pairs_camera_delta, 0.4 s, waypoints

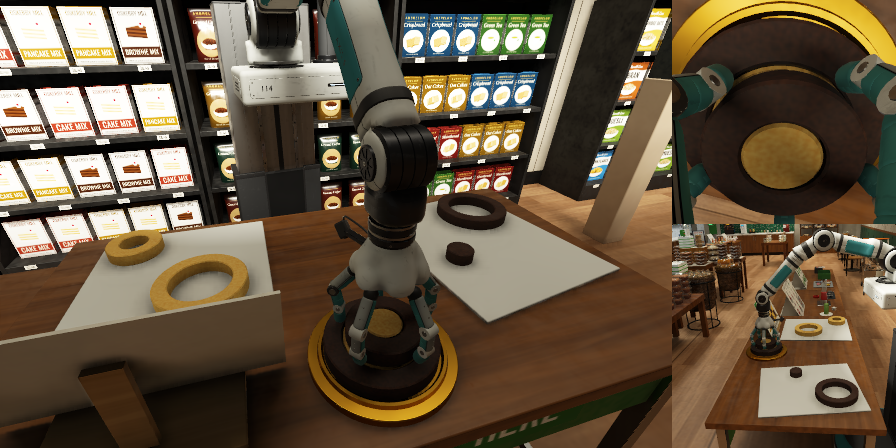R 71 147 489, 1 87 49, 96 13 -26, 119, tips 0 -67 147, 64 -21 147, 40 55 147, -39 55 146, -64 -20 147. Base. Camera 431, -1 -87 -48

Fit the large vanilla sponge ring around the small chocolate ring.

position x=+0 y=-6 z=-3 grip=+33 thumb thumb_x=+0 thumb_y=-18 thumb_z=+0 index index_x=+17 index_y=-5 index_z=+0 middle middle_x=+10 middle_y=+13 middle_z=+0 ring ring_x=-10 ring_y=+14 ring_z=+0 little little_x=-17 little_y=-6 little_z=+0 | base forward=+0 left=+0 turn_left=+0.0
